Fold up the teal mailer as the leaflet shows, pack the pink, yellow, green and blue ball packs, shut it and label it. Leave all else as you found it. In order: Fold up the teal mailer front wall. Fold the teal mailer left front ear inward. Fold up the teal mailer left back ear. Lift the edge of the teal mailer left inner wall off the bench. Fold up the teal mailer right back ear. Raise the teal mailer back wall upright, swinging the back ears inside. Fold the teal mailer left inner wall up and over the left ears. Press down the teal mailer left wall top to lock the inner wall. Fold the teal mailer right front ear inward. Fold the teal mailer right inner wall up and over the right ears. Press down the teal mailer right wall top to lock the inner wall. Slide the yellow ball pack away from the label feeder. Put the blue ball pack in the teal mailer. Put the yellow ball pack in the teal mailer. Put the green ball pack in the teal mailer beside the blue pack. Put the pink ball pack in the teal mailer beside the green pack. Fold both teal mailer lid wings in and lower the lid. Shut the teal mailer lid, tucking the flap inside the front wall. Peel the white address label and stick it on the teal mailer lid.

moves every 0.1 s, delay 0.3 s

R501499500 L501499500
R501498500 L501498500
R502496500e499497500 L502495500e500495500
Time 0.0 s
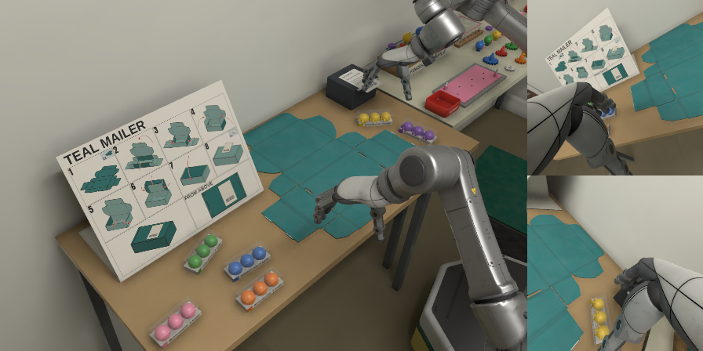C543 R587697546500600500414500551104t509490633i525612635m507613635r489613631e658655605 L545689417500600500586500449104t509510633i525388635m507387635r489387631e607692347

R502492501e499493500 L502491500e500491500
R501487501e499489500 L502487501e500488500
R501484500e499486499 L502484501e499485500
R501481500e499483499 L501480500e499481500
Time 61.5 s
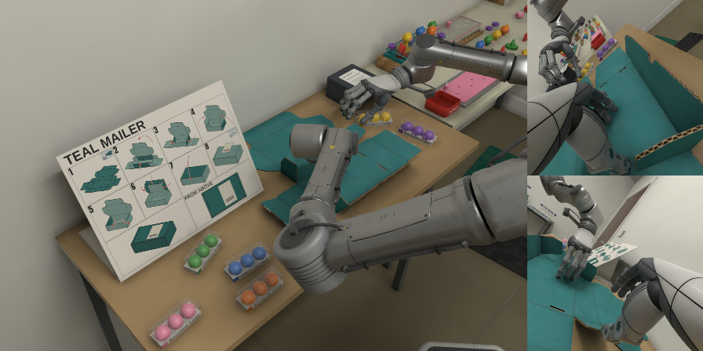C543 R567713537446581475427441466057t513516634i525590636m506590636r489591631e681665515 L542725486492599509434501425071t512492634i525398635m506411635r489406631e520664378

R500500500 Lt500495500
Lt500496500i500504500
Lm500499500
Lt500496501i500503501
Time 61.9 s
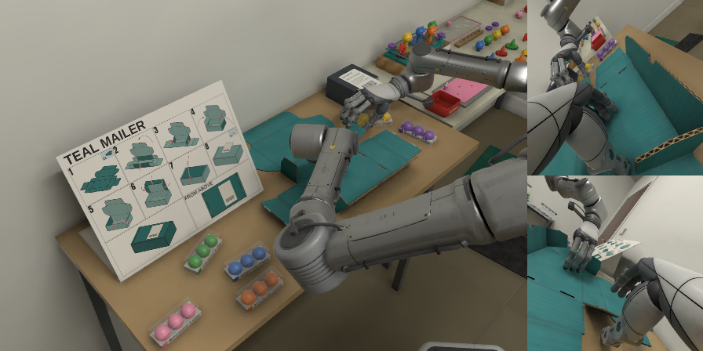C543 R568719537446581475427441466061t512513634i525590636m506590636r489591631e678667512 L543725486493599509434502425075t511495633i525400635m506406635r489404631e520665378

R498501501 Lt500497501m500499500
hold
hold
R499500500
Lt500495500i500504501
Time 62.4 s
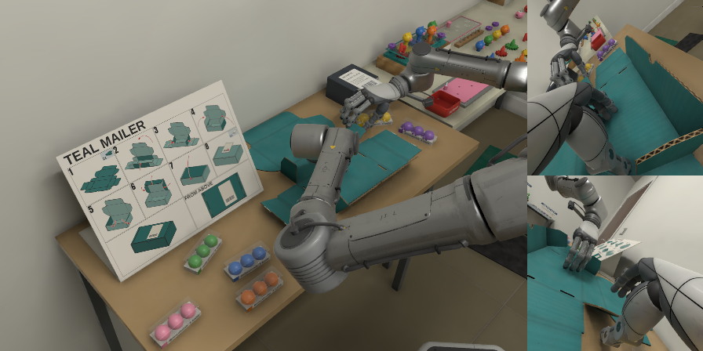C543 R568719537447581475427441466061t512513634i525590636m506590636r489591631e678667512 L543725486492599509434502425076t511495634i525401635m506405635r489404631e520665378

R498500499 Lt500494500
R493501494
R487500489 Lt500495501
R488494489 Lt500496501i500504501
R491487492e502495504
R490483491
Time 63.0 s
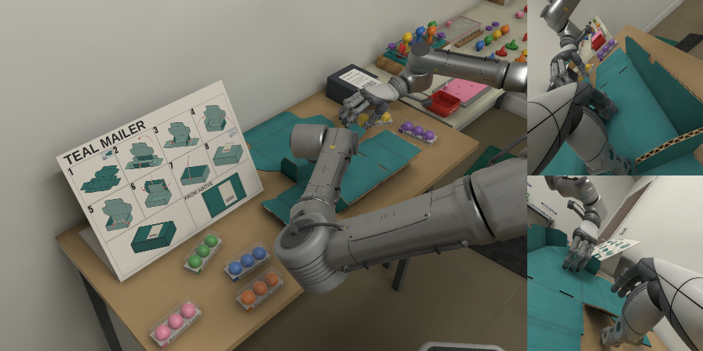C543 R565720535447581475427441466061t512513634i525590636m506590636r489591631e676668512 L543725486493599509434502425076t511495633i525401635m506405635r489404631e520665378

R486481489 Lt500492500i500506500m500501500
R483484485 Lt501488500i500507500m500502500
R481489483 Lt501487500i500508501
R479495482t500501499 Lt500490501i500507501
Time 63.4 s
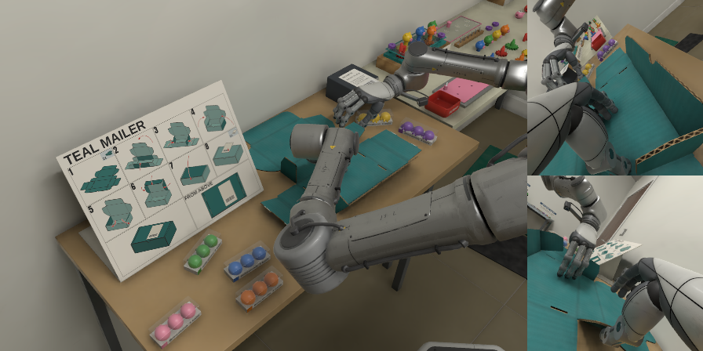C543 R562715532447581475427441466061t512512634i525590636m506590636r489591631e677666513 L543725486493599509434502425076t511495634i525401635m506405635r489404631e520665378

R479501483 Lt500492501i500506501m500499500
R481508484e485503496 Lt500494501i500505501
R483512485t500503500e485504494 Lt500496500
R486515488 Lt500495500
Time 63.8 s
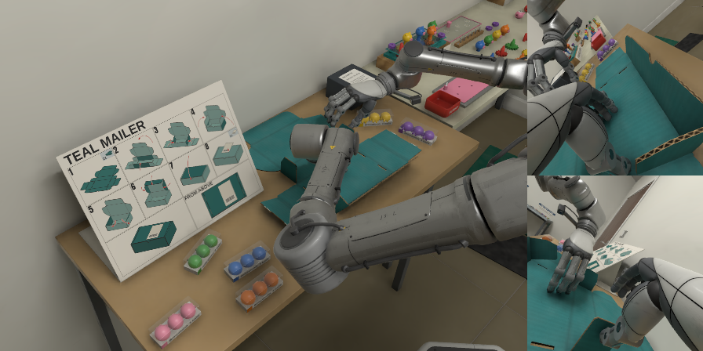C543 R554710525447581475427441466063t512511634i525590636m506590636r489591631e674666513 L543725486493599509434502425075t511494634i525400635m506407635r489404631e520665378

R489517491 Lt500491500i500506500m500501500
R493517494 Lt500492500
R495514496 Lt500494501i500505501m500499500
R497509498 Lt500495501m500499500
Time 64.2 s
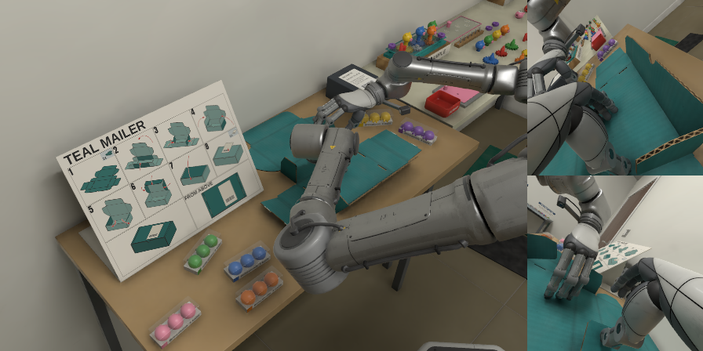C543 R546714519447581475427441466061t512512634i525590636m506590636r489591631e668668510 L543725486493599509434502425075t511495634i525401635m506406635r489404631e520665378

R498507498 Lt500496501i500504501
R500500500t499496501 Lt500495500i500504500
R503491502 Lt501490500i500506500m500501500
R508483507t499495501 Lt501487500i500508501m500502500
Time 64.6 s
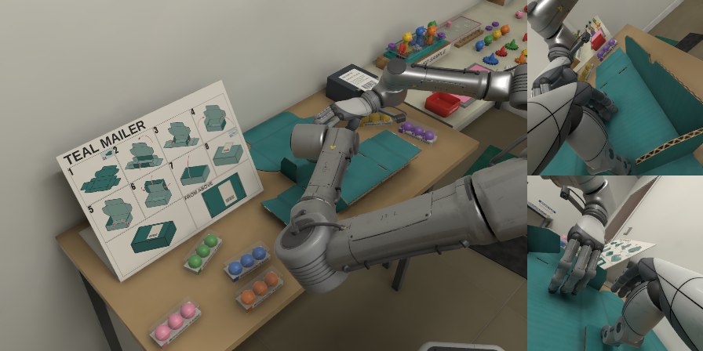C543 R544719517447581476427441466058t513516633i525590636m506590636r489591631e664669508 L543725486492599509434502425076t511495634i525401635m506406635r489404631e520665378

R514480512t499497500 Lt500490501i499507501m500501500
R518484515e516491511 Lt500493501i499506501
R519490517t500500499 Lt500495501m500499500
R519496518t500501500 Lt500496500i500505501
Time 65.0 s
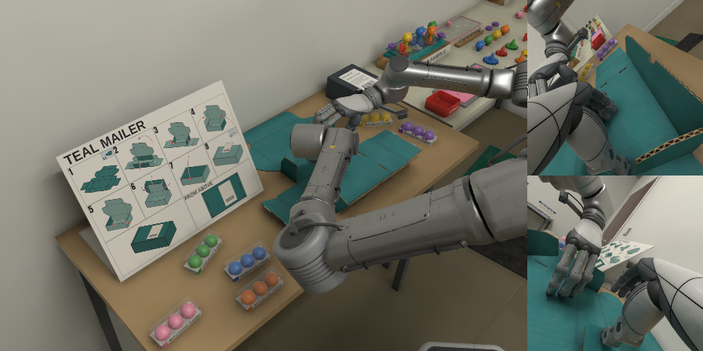C543 R546715519447581475427442466061t512512634i525590636m506590636r489591631e667668510 L543725486492599509434502425075t511494633i525400635m506407635r489404631e520665378

R519500517t500499500i500502500m500502500r500502500 Lt500496500m500498500
R517486512500501499500t499495500i500506500m500506500r500505500 Lt500494500m500499500
R514469506500502498500t499492500i500509500m500509500r500508500 Lt500495500
R513475504501506493500t498490500i500510500m500510500r500510500e524476518 Lt500496500i500504500
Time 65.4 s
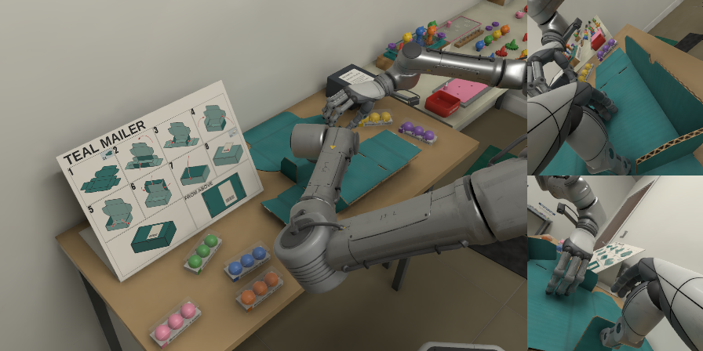C543 R554710526447581475427441466062t512511634i525590636m506590636r489591631e675666513 L543725486492599509434502425075t511495634i525401635m506406635r489404631e520665378

R512490504502510489500t498489500i500510500m500511500r500511500 Li500503500
R511497504503512487500t498489500i500509500m500511500r500510500 Lt500497501
R510498503503512486500t499490499i500507500m500511500r500510500
R509497503503512487500t499491497i500510497m500510497r500510498 Lm500499500
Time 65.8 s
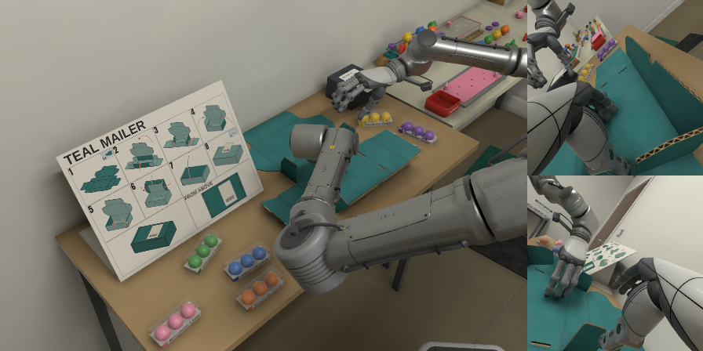C543 R562702530450584479422445469079t511503634i525599636m506599636r489599631e684659519 L543725486493599509434502425076t511495633i525401635m506405635r489404631e520665378

R508497502502512487500t499491495i500511495m500510495r500511496
R507498502502513487500t499488494i500510494m500510494r500510495 Lt500497500
R507499503503513487500t499492496r500507496
R504501503503511486500i500506495
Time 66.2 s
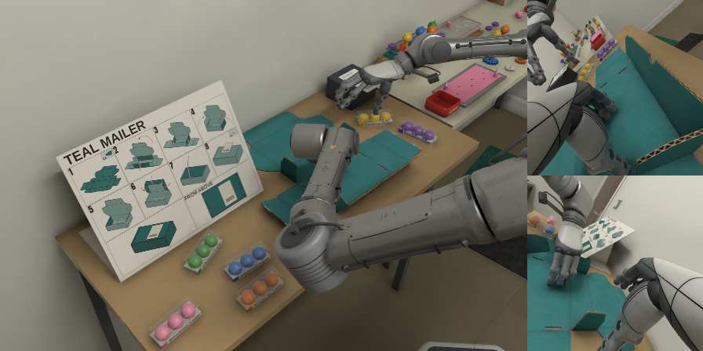C543 R567701532465593491408464482104t509490633i525612635m507613635r489613631e691647525 L543725486492599509434502425076t511495634i525401635m506405635r489404631e520665378

R500504503502509484500i500503498
R496508503501506483500
R493511503500504482500
R491513502499504482500
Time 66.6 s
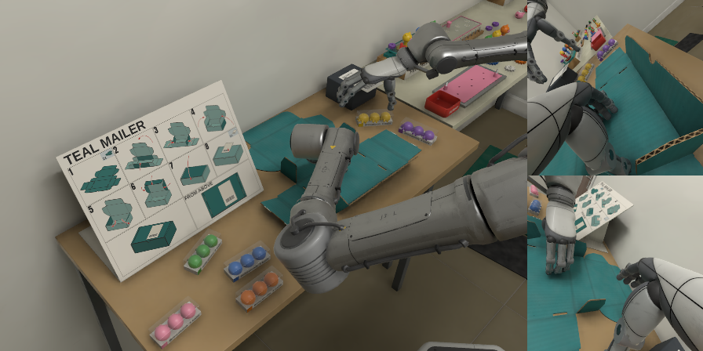C543 R571700534484599499401484499104t508479627i525621629m507623629r489623625e690647525 L543725486492599509434502425076t511495633i525401635m506405635r489404631e520665378

R490513502499504482500
R493507501500502489500
hold
Lt500498501
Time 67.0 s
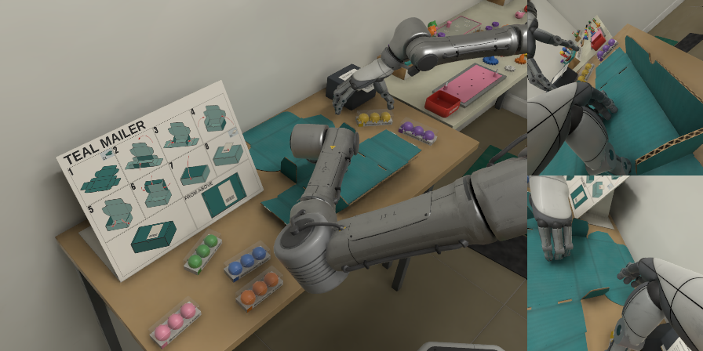C543 R570705535511599498401511507104t508479627i525623629m507623629r489624625e677644527 L543725486493599509434502425076t511495633i525401635m506405635r489404631e520665378

R501500501500500500500
hold
R499502500
R499512499 Lt500496500
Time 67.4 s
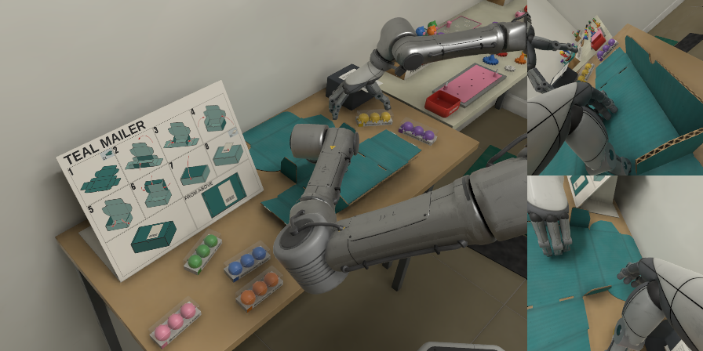C543 R569707535520598498402520509104t508479627i525623629m507623629r489624625e670643527 L543725486492599509434502425076t511495633i525401635m506405635r489404631e520665378

R500524499 Lt500495500i500504501m500501500
R501529499
R501529498 Lt500496501i500504501
R503518496
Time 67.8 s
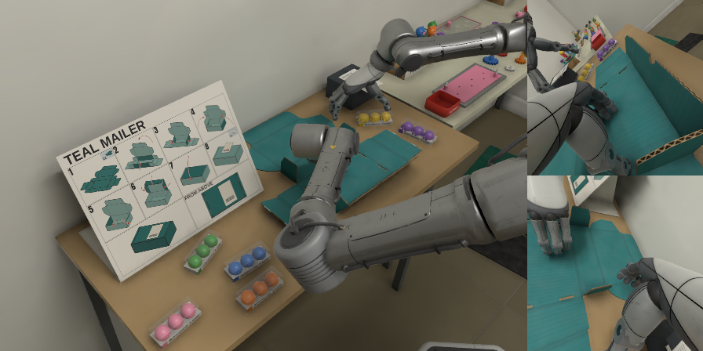C543 R569709535520598498403521509104t508479627i525623629m507623629r489624625e670644526 L543725486492599509434502425076t511495634i525401635m506405635r489404631e520665379

R507506493 Lt500497501i500503501m500499500
R508501491
R508500492 Lt500496500i500504500
R506498494500501499500 Lt500492500i500505500m500501500
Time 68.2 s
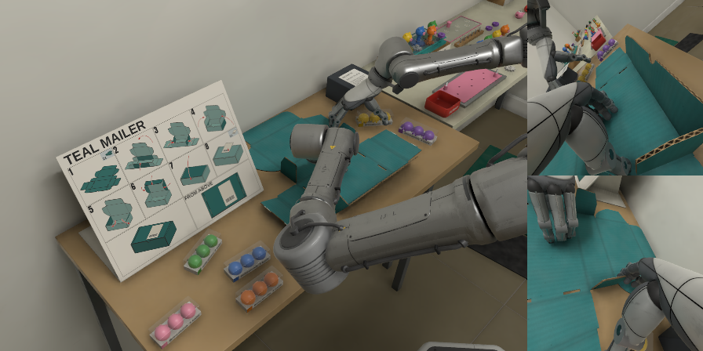C543 R570720534521598498403521509104t508479627i525623629m507623629r489624625e670649523 L543725486493599509434502425076t511495634i525401635m506405635r489404631e520665378

R504495494500501499500 Lt501489500i500507501m500502500
R504491492500501500500m504495502 Lt500491501i500506501
R504489491500501501500m504494502 Lt500493501i500505501
R506489489499502503500m505493502 Lt500495501m500499500
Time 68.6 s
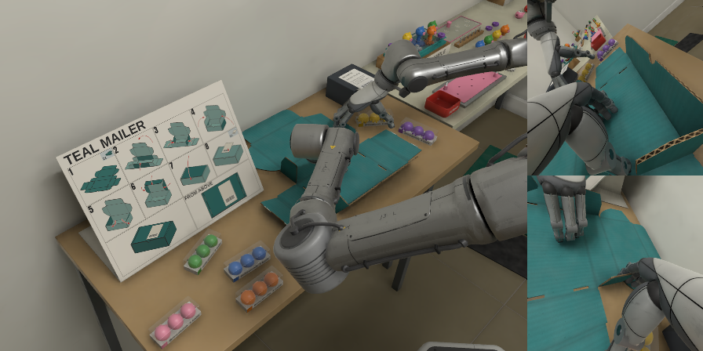C543 R573720532520598498403520510104t508479627i525623628m504627628r489624625e674650524 L543725486492599509434502425076t511495633i525401635m506405635r489404631e520665378

R508489486499502504500m505494501 Lt500496500i499504501
R510491484500502505500m506496501
R510492483501502506500i498498501 Lt500496500
R510493482500502504500i498496502m507500500 Li500503500
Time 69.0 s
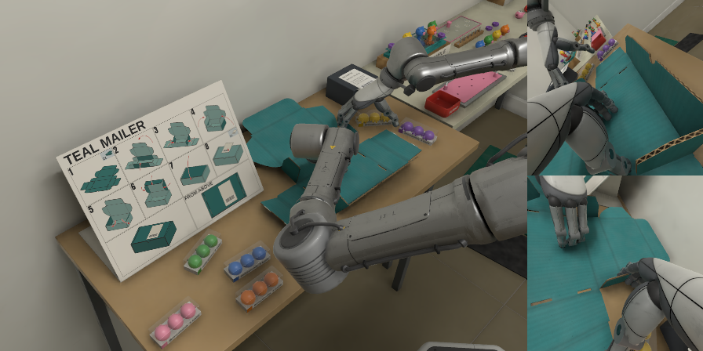C543 R575715529518598498403518514104t508479627i526624628m503624629r489624625e678650524 L543725486493599509434502425075t511495634i525401635m506406635r489404631e520665378

R511495482500503502500 Lt500497501
R510498478500507501500i497494502m506502499
R510500475499511500500i498495502m503503499 Li500503501m500499500
R509503475499513499500i501500500m499503499
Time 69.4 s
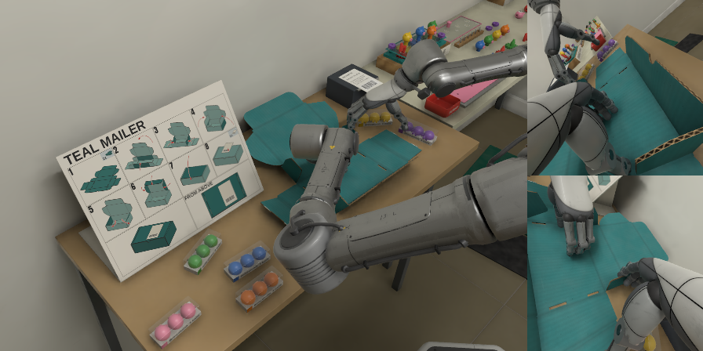C543 R579711522511599498403511519104t508479627i526626627m505619630r489624625e686653522 L543725486493599509434502425076t511495633i525401635m506405635r489404631e520665378

R508506476500514499500i501502500m498502500
R504505481500513500500i501502499m497501500 Lt500494500i500504501m500501500
R499502489500511500500 Lt501491500i500506501m500502500
R496501492500510499500 Lt500490500
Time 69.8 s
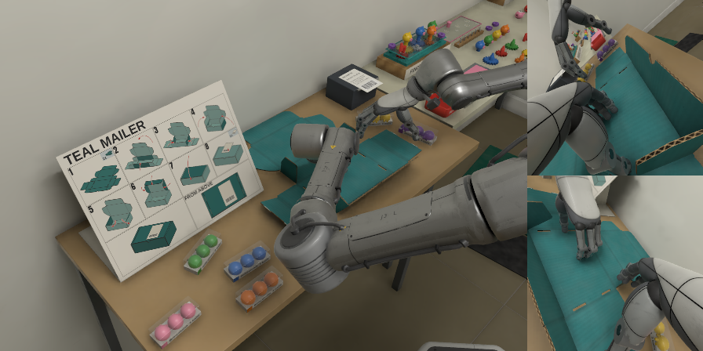C543 R584711512509599496407510534104t508479627i524621629m510622629r489624625e691660518 L543725486492599509434502425076t511495634i525401635m506405635r489404631e520665379

R495501493500510499500 Lt500492501
R496502493501510501500 Lt500494501i500505501
R496503494502509503500 Lt500495501m500499500
R496503494503509503500e495511491 Lt500496500i500504500
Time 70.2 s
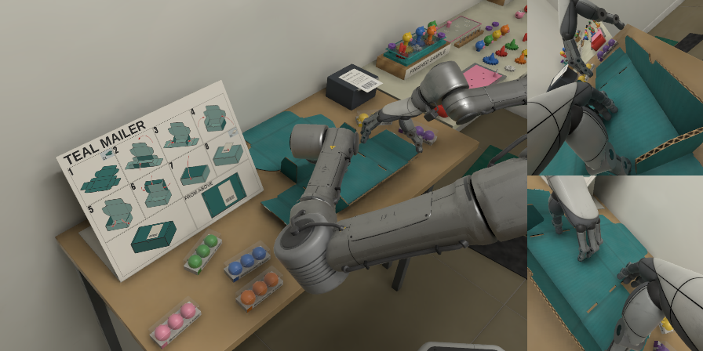C543 R585712505509599495415510551104t508479627i525623629m507623629r489624625e689667513 L543725486493599509434502425075t511494633i525400635m506406635r489404631e520664378

R496504494504509503500e495511490 Lt500495500i500505500
R495507493506509506500e499515484 Lt500492500i500506500m500501500
R494510492509509509500t500499499i500499500r500499500e502520479 Lt500493501i500505501m500501500
R491509492509510509500t499500500 Lt500495501m500499500
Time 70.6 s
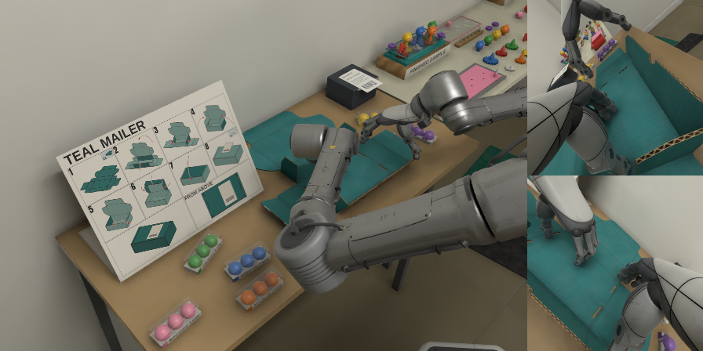C543 R583713503504600496423506563104t508479627i525623628m507623629r489624625e686672508 L543725486493599509434502425075t511495634i525401635m506406635r489404631e520665378

R487506492506511506500t499507503i500496502m500497501r500499501 Li500504501m500499500
R484503493503512503500t500502501i500499501m500499501 Lt500496500
R483501494502513501500t499507502i500498501m500498501r500496503 Lt500495500
R482499496501512500500t499516504i499493502m500496501 Lt500494500i500505501
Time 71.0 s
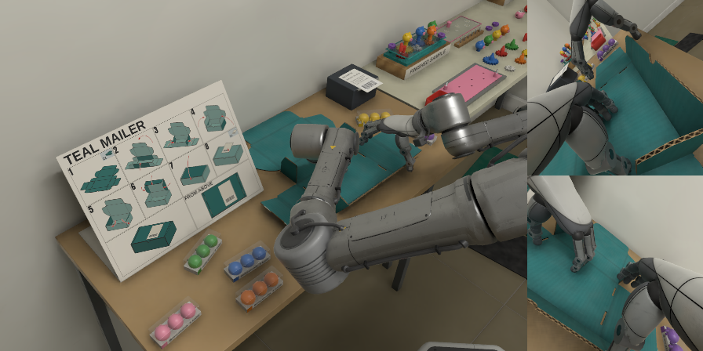C543 R580716500493599507433490574104t507479627i525622629m507623629r489623625e685680500 L543725486492599509434502425075t511495634i525401635m506406635r489404631e520665379

R483499497500512499500t499515503i499494501 Lt500495501i500504501
R483500498500512499500t499507501i500497501m500496501r500498501 Lt500496501
R484500499500512500500t498498499i500501500m500499501r500497502e472501489
R489499500500508500500t498499500i500501501
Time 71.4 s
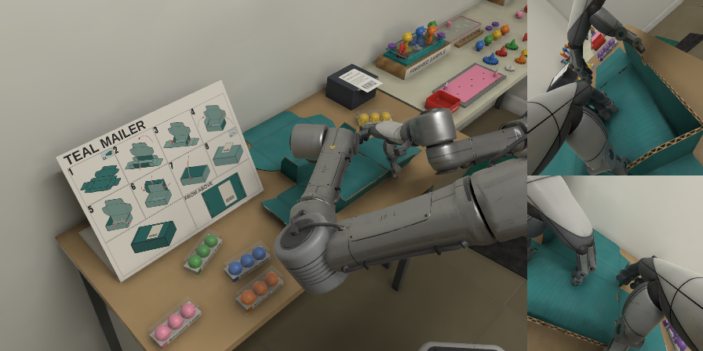C543 R572717497492599512449486585104t508487630i525618630m507620631r489620628e674685492 L543725486493599509434502425076t511495633i525400635m506405635r489404631e520665379

Rt499504501i500499501m500499501r500497501 Lt500492500i499506500m500501500
Rt499493498i500504499m500503499r500504497 Lt500490500i499507500
Rt499491497m500503499 Lt500490500
R499499501t499490497i500505499m500504499r500505497 Lt500493500i500506501
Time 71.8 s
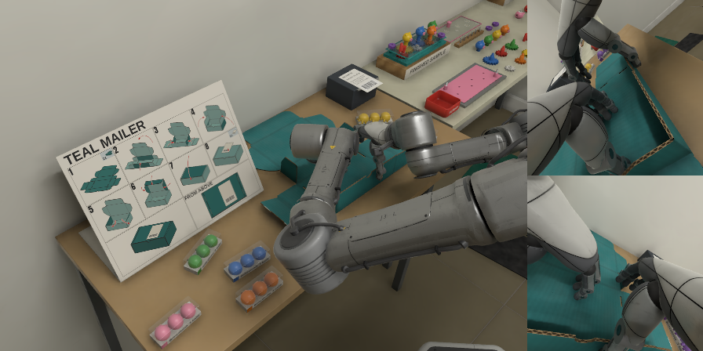C543 R567717497495599512463487592104t509489631i524616631m507617632r489617630e663686487 L543725486493599509434502425075t511494634i525400635m506405635r489404631e520665379

R500489500t499492496i500504498m500504498r500505497 Lt500495500i500505501m500499500
R502476498 Lt500496501
R503470497t500499499r500502499 Lt500497501i500504501
R503471497t500501500
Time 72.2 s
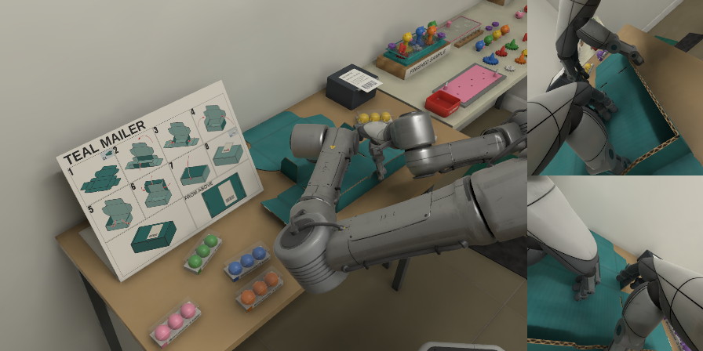C543 R566716497495599513463486592104t508481628i525620631m507620631r489620627e663686487 L543725486492599509434502425075t511494633i525400635m506406635r489404631e520665379

R502482498
Rt500501501
R500500501 Lt500495500i500505500
Re499498503 Lt500494500
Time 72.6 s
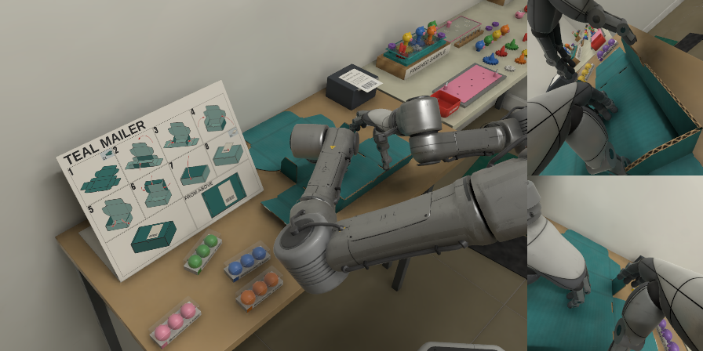C543 R567705496495599513463486592104t507478627i525622629m507623629r489624625e660685488 L543725486492599509434502425076t511495634i525401635m506405635r489404631e520665379

Lt500494500
R500500500 Lt500495501
Lt500496501i500504501
Lt500497501
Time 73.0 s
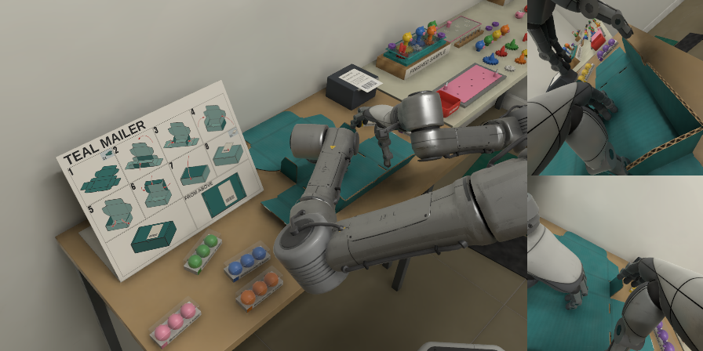C543 R568703496495599513463486592104t508479627i525622629m507623629r489624625e660685488 L543725486492599509434502425076t511495633i525400634m506405635r489404631e520665379

R500501504500497499500t500501500i500497502m500497502r500497502
R501501512498490497500t500503501i500495503m500495503r500495503 Li500503501
R502501518497484496500i500495503m500495503r500495503 Lt500498500
R503502521496482496500t500504503 Lt500497500
R503502522496482496500t500503501i500499500m499500500e518483526 Lt500496500i500504501
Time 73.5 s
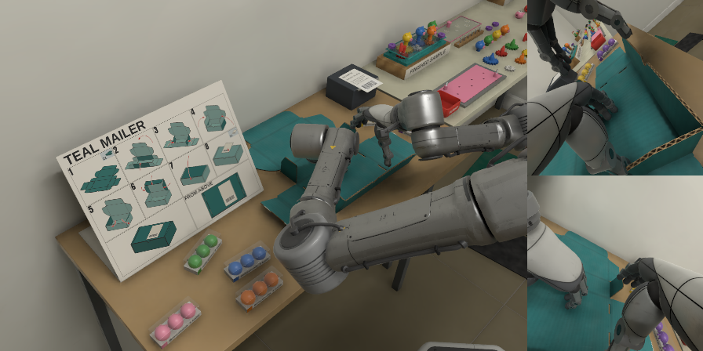C543 R568703497496599512459487590104t508480628i525621630m507621630r489622626e660684489 L543725486492599509434502425075t511494634i525400635m506405635r489404631e520665379

R502501522496482496500t500508502i500496501m500498500e516481527
R501501522496483496500t500502500i501500500m500500501e514481524 Lt500497501
R501501523496483495500i500501500
R501501523496482495500t500498500 Li500503500
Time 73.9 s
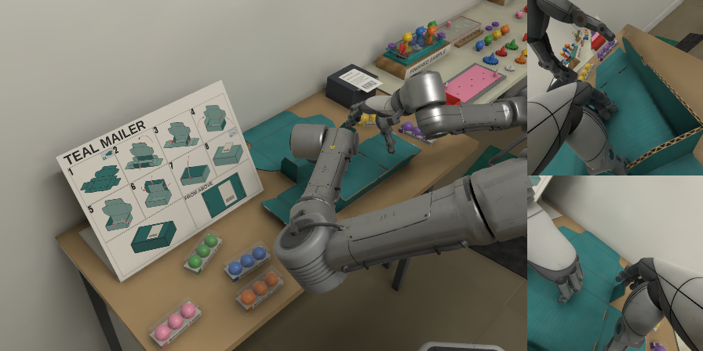C543 R569704505501600506436496576104t508484630i525617632m506618632r489618629e668679499 L543725486493599509434502425076t511495633i525400635m506405635r489404631e520665378

R499500524496482496500 Lt500496500i500504500
R499501524496483496500 Lt500492500i500506500m500501500
R498501524497483496500 Lt500493500
R497501525497483496500 Lt500494501i500505501
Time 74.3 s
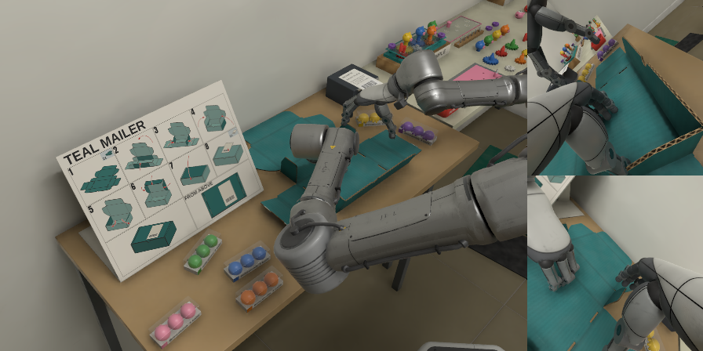C543 R570705515507600501418505556104t508486630i525617632m507618633r489618629e673670510 L543725486492599509434502425076t511495634i525401635m506405635r489404631e520665378

R497501526496483496500 Lt500495501i500504501m500499500
R496501526496483495500 Lt500496501
R495501525497483495500
R496500520497486497500
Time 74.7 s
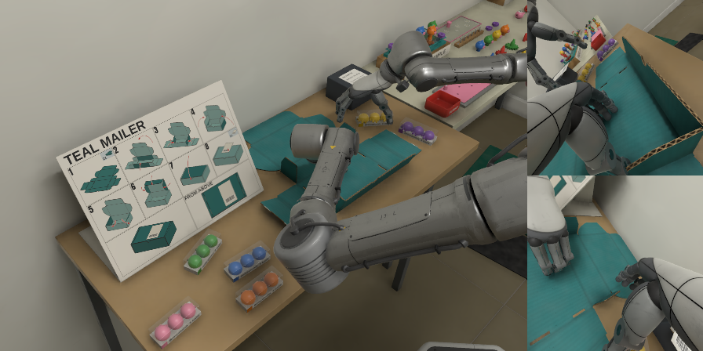C543 R569705526514599499406514532104t508486631i525617632m507618633r489618629e674660518 L543725486492599509434502425075t511495634i525401635m506406635r489404631e520665379

R498500510 Lt500494500
R499500503500499500500 Lt500493500i499505501m500501500
Lt500493500
Lt500495501i500505501
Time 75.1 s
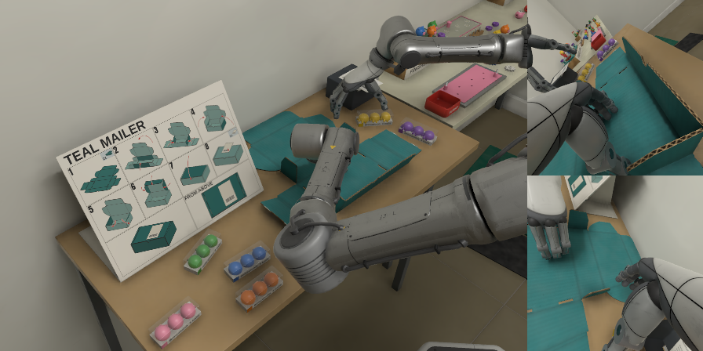C543 R568705535520598498403520509104t508486631i525617632m507618633r489618629e669651523 L543725486492599509434502425076t511495634i525401635m506405635r489404631e520665378

Li500504501m500499500
Lt500496501
R500501500 Lt500496500
Lt500492500i500505500m500501500
R500501500 Lt501488500i500508501m500502500
Lt501489501
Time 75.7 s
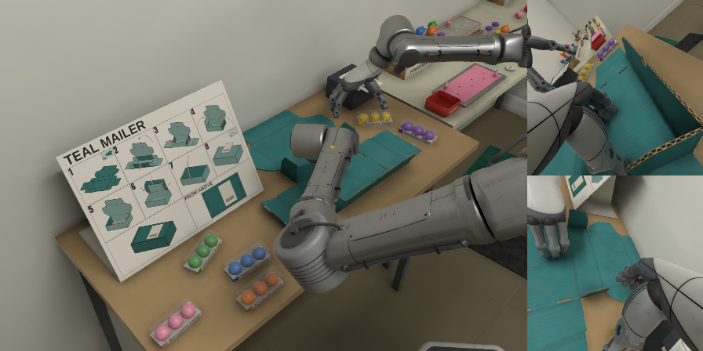C543 R568705535520598498403520509104t508486631i525617632m507618633r489618629e669650523 L543725486493599509434502425076t511495634i525401635m506405635r489404631e520664378

Lt500491501i499507501
R500502500 Lt500494500i500505500m500499500
R500512499 Lt500496500
R499524498
R499530498 Li500504501m500499500
